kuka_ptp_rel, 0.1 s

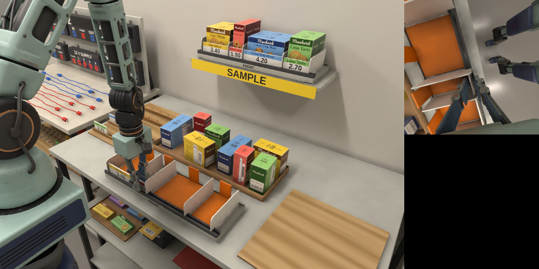R joints -5 36 1 139 -13 5 -72, 333 28 59, 0 -1 -100, -100 -2 0, 18. Torso joints 438. Base. Camera -111 -559 665, 67 52 -52, 61 -79 -1

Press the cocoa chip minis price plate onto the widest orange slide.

PTP_REL {A1 0.59, A2 -1.83, A3 0.62, A4 0.45, A5 -0.01, A6 1.38, A7 -0.08}
